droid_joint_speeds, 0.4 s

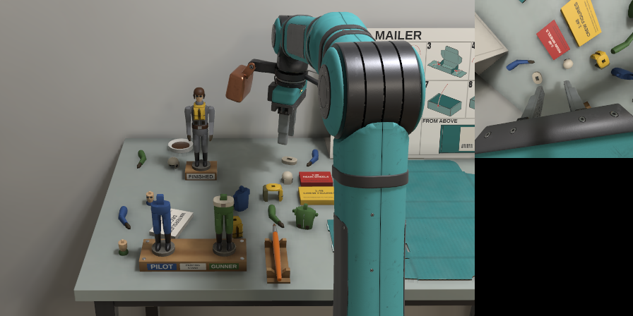R joints 35 11 94 3 75 -65, 637 -398 94, 2 4 -100, -49 87 2, 40. Base. Camera -282 534 718, 67 -58 -46, -65 -76 0

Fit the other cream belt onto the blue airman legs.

[0.03, 0.16, -0.08, -0.07, -0.07, 0.07, 0.64, 0.000, 0.000, 0.000]
